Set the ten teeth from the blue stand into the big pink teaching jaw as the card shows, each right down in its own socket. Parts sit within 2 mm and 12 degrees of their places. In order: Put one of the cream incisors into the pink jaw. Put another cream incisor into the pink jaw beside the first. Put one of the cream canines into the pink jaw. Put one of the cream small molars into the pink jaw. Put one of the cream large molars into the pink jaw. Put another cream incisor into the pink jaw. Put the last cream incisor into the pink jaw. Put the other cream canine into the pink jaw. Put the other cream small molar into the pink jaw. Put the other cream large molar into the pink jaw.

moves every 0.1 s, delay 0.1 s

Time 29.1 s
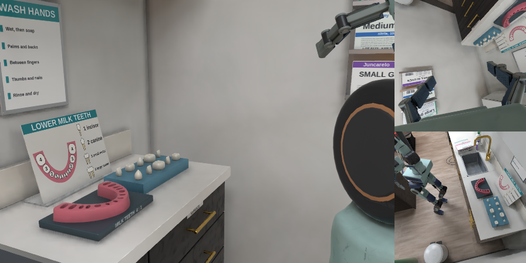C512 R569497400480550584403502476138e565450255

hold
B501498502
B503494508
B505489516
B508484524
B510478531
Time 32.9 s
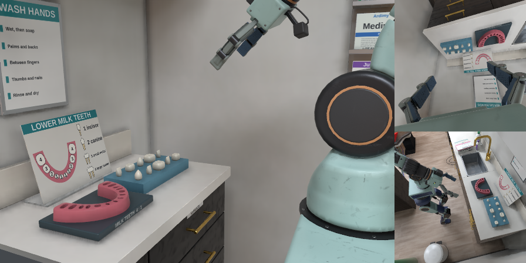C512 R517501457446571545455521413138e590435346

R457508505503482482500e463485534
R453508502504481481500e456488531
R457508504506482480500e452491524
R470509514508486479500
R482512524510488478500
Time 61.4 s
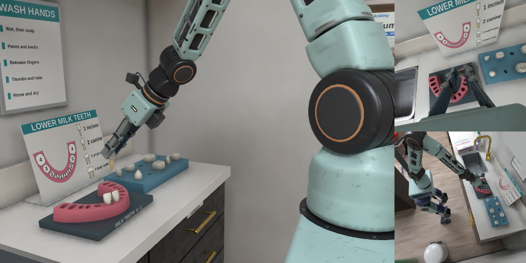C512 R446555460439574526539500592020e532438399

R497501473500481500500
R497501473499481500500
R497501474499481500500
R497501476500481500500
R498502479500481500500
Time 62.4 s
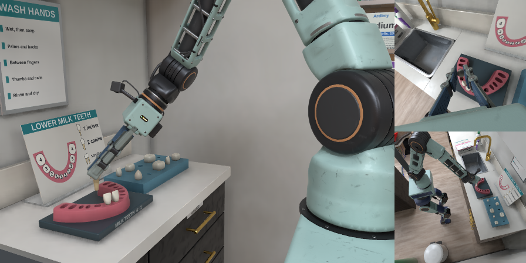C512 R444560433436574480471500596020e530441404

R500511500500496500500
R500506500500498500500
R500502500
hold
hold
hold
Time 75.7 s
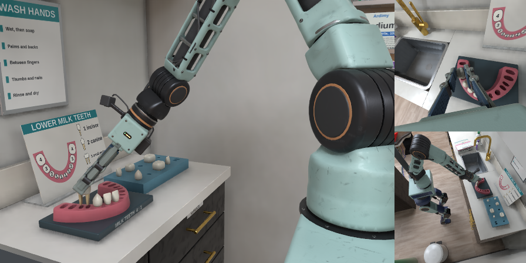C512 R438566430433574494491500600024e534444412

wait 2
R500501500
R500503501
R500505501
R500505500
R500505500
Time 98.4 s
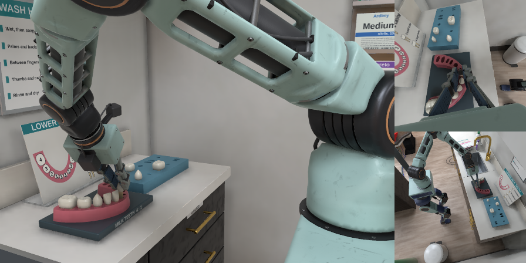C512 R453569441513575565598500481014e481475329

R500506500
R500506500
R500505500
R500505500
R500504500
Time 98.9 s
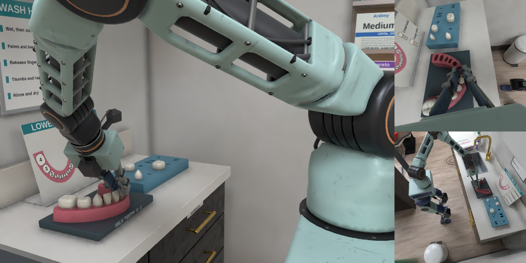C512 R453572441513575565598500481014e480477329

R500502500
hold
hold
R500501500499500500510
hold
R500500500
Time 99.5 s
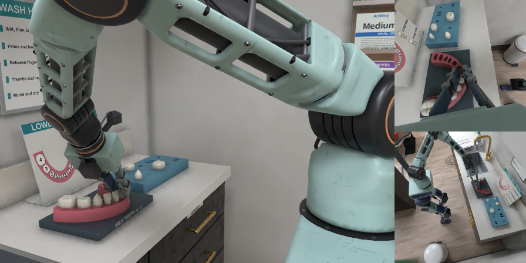C512 R453573441513575565598499481019e480477329

R500498500
R500493500
R500487501
R499479503500501500500
R498474507500502500503
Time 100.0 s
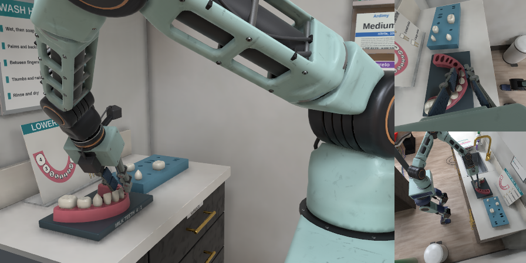C512 R453568441513575565598500481025e481475329

R495479520500504500500
R493486533500505500500
R490493544500506500500
R489497548500506501500
R489500550500506501500
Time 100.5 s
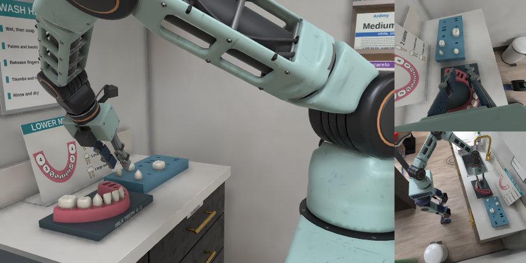C512 R449560457519575563596500472028e478475340

R489501549500506500500
R488502549500506500500
R489504548500506501500
R491509542500505501500
R493514533500503501500
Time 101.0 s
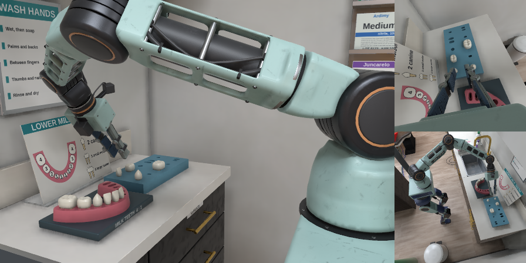C512 R443561484527576560592499460028e470487368

R495515519501502501500
R498513507
R499508501
R500504500500500501500
hold
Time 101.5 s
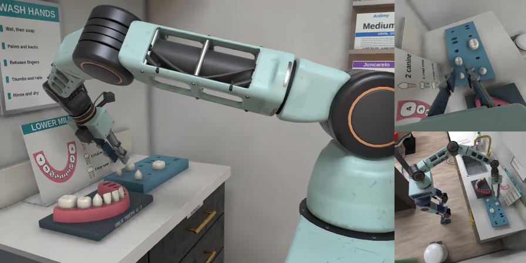C512 R441567491528575559590500457028e469495379

hold
hold
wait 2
R499507500
R499514501
R499518501
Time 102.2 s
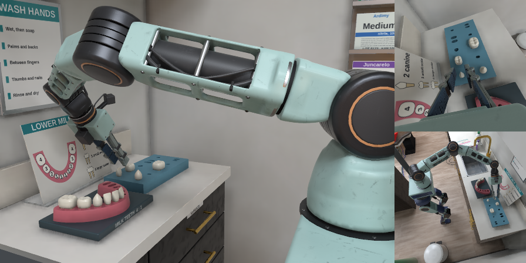C512 R441570491528576559590500457028e469496379

R499517501
R500512500
R500506500500500500481
R500503499
hold
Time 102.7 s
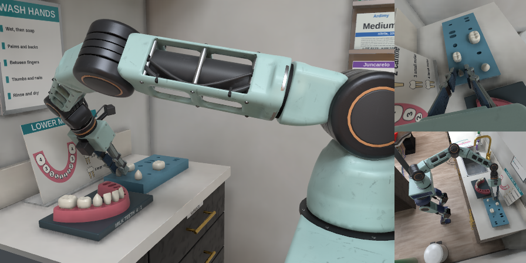C512 R440576491528576559590500457021e468500380

R500501500
hold
R500501500500500500494
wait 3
R500494500
R500485500
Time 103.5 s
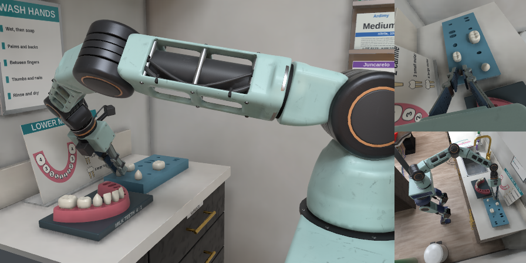C512 R440576491528575559590500457014e468500380

R500475500500499500500e501489496
R500470498500497500500
R502467490500493500500
R505466480501490500500
R509474468501486500500
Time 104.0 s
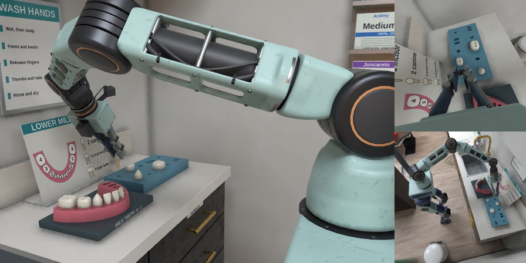C512 R441563489524576560593500462014e469491375

R511485458500483499500
R513493452500484499500
R515498448500485499500
R516501446500484499500
R516503449500485499500
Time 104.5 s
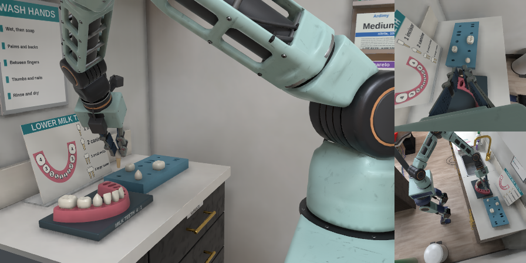C512 R448555463503575566600501495014e480467350

R513509459499488499500
R509514470499491499500
R504517484499494499500
R501517494500497500500
R501512500500499500500
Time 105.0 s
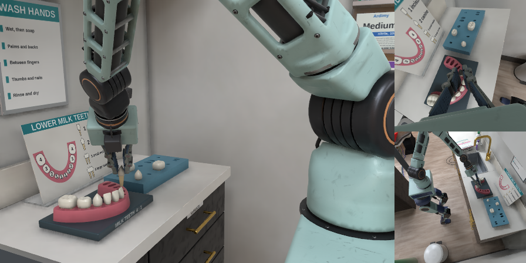C512 R453561446491575565599500514014e491457338

R500506500499499500500
hold
hold
hold
hold
hold
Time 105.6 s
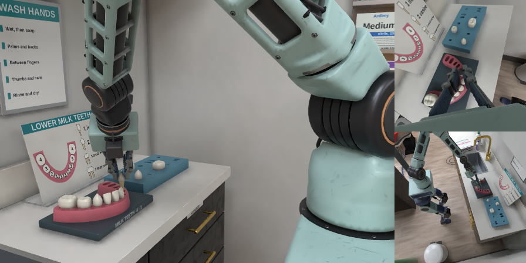C512 R453564446490576564599500516014e490457340

R500502500
R501504500
R501505500
R500505500
R500506500
R500506500
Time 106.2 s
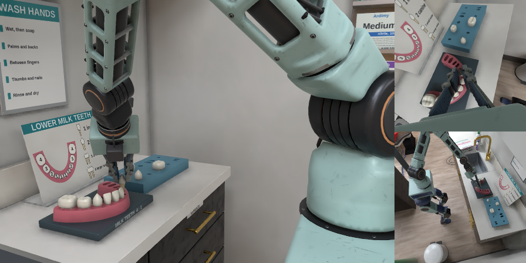C512 R453566447490576565599500515014e489458340

R500506500
R500505500
R500505500
R501506500
R501506500
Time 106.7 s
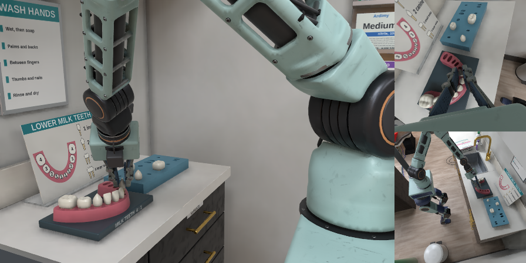C512 R453569447490576564599500516014e488460341

R500506500
R500506500
R500505500
R500504500
hold
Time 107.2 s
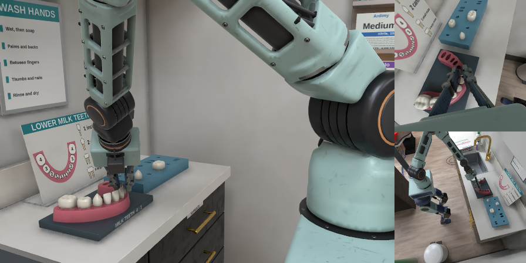C512 R453572447490576564599500516014e486461341

hold
R500500499500500500510
hold
hold
R500498501
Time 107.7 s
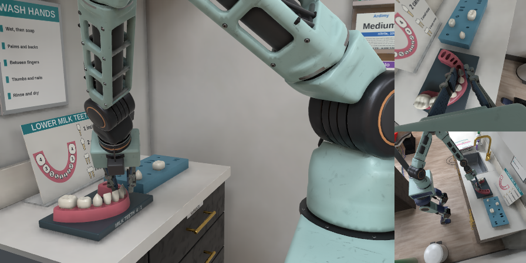C512 R453573446490576565599500516025e486462341

R500492501
R500485501
R500478505500503500500
R500474510500506500508
R501479519500511500500
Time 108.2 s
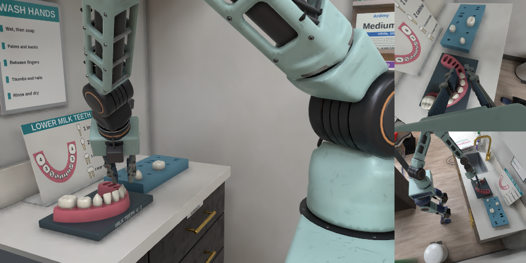C512 R454565448492576565599500513025e489459340

R503488528499515500500
R503496539499517500500
R503499545500518500500
R504501545500519500500
R504503542499518500500
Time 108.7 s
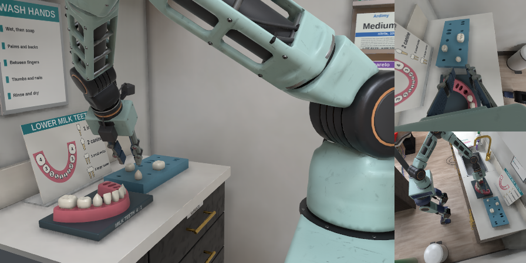C512 R455560467512576564598500482033e480468349

R504507537499516500500
R503510532500513500500
R501513521500509501500
R501514511500505501500
R501509504
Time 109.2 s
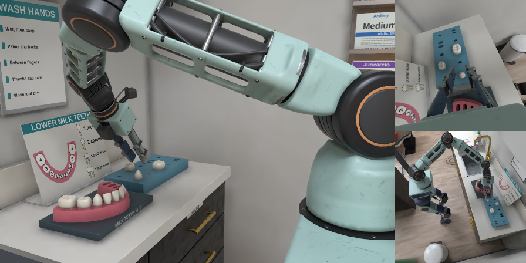C512 R456565483527577557591500458033e471483367

R500505501501500500500
hold
hold
hold
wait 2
R499507500
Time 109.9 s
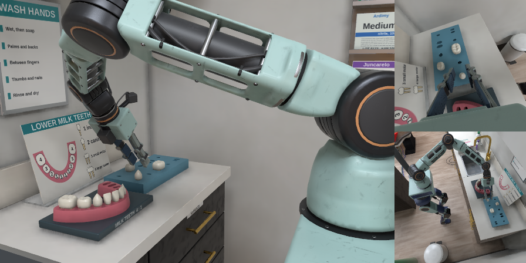C512 R456567484527577558590500457033e470485368

R499514499
R499518500
R500517500
R500512500
R501506500500500500480
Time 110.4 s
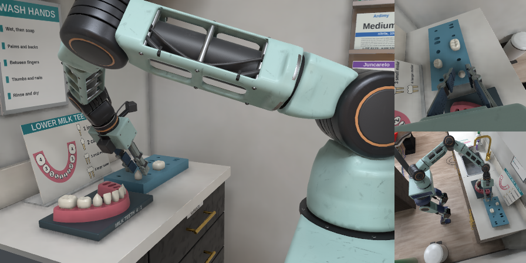C512 R456574484527577558590500457033e469489369

R500503500
hold
hold
hold
hold
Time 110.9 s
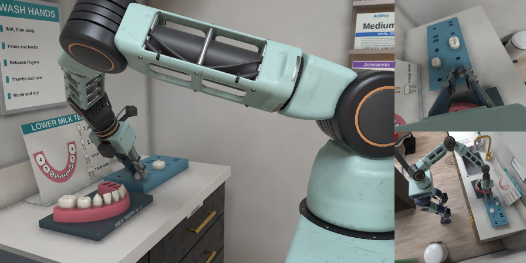C512 R456576484528577558590500457020e469490369

R500500500500500500491
hold
hold
R500493500
R500485500
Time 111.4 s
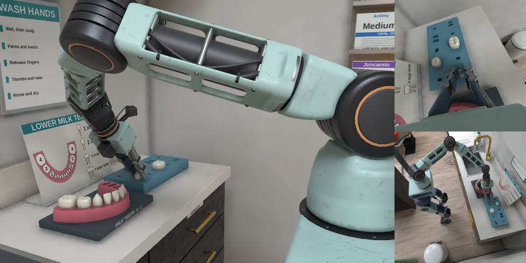C512 R456576484527577558590500457020e469490369

R500477500500498500500
R500473499500495500500
R498470494500489500500
R498470488500484500500
R498477483500483500500
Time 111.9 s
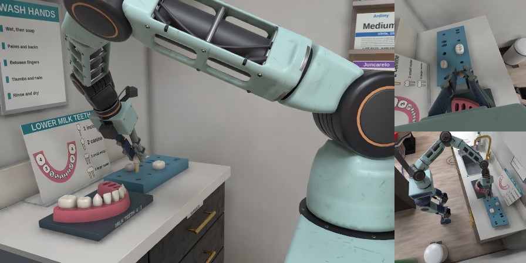C512 R456562482520577561595500469020e473479366

R497486480500483500500
R495492476500482500500
R496494473500482500500
R496497470500482500500
R496499468500481500500
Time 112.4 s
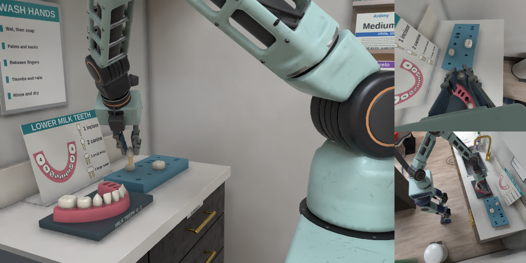C512 R454555469498577564600500503020e485460356

R496501469499481500500
R496503473499482500500
R496508477499484500500
R497512480500488500500
R498515487500491500500
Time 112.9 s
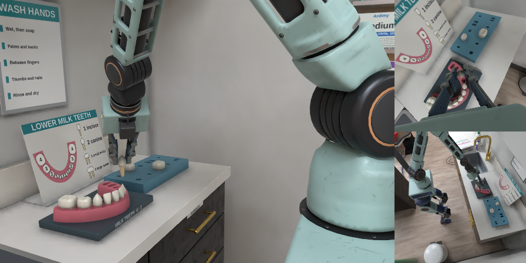C512 R452558454477577560593500535020e499445356

R499516495500494500500
R500511500499497500500
R500506500499498500500
hold
hold
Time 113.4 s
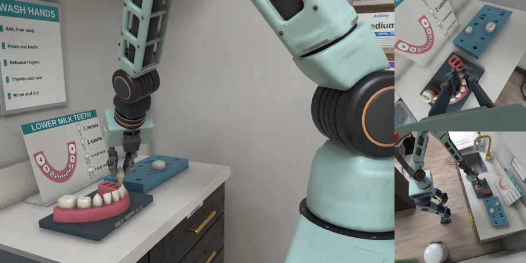C512 R452564452472577557590500543020e500445361

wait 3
R501501500
R501503500
R501505500
R501506500
R501505500
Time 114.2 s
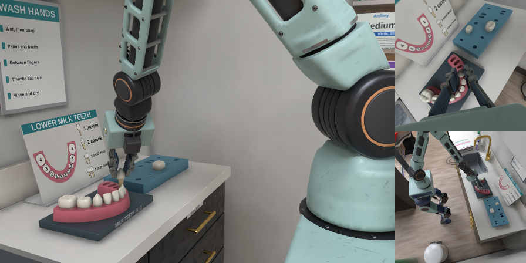C512 R452565452472577557590500543020e500445362

R500505500
R500505500
R500505500
R500505500
R500505500
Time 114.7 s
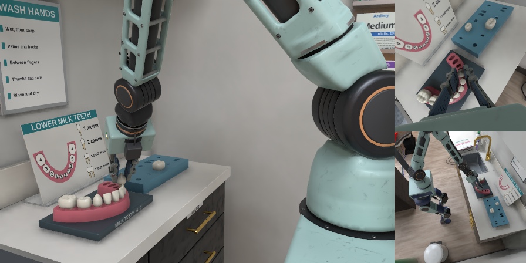C512 R452568452472577557590500543020e498446363

R500505500
R500505500
R500505500
R500505500
R500505500
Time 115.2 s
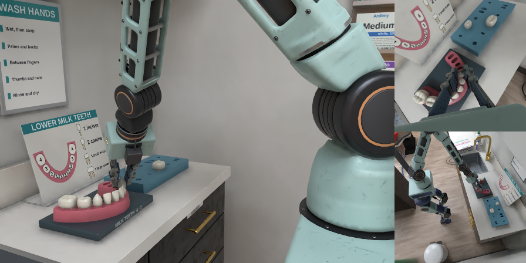C512 R452571452472577557590500543020e496448364

R500505500
R500504499
hold
hold
R501501499500500500510
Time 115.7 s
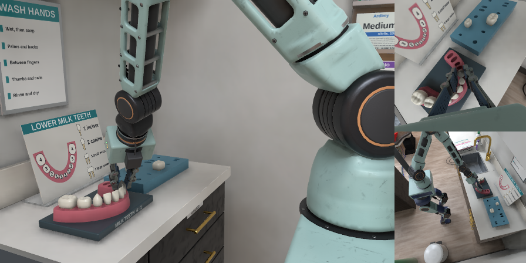C512 R452573452472577557590500543020e495449364

R501500499500500500509
hold
R499498501
R499493501
R500486501500501500500
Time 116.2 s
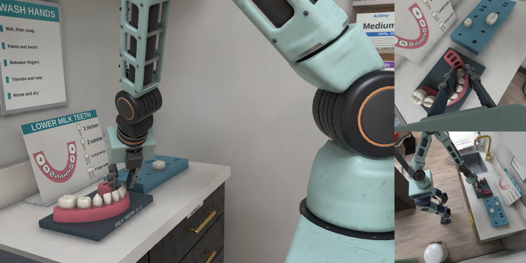C512 R452573452472577558590500543029e495449364

R500477504500503500500
R499474509500506500508
R498480517500511499500
R497489525501515499500
R495495532501517500500
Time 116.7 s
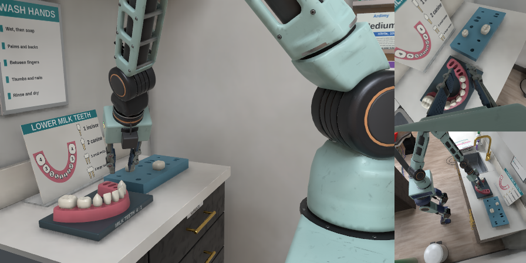C512 R452562456478577560594500534037e497447358

R495498537501518500500
R496500541501518500500
R496501543501519500500
R496501544501519500500
R495501544501518500500
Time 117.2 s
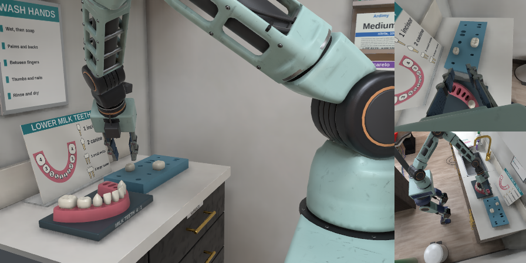C512 R449560477500576564600499500037e480466361

R495501540501518500500
R496502537501518501500
R496506532501515501500
R498508528502513500500
R498511519501509500500
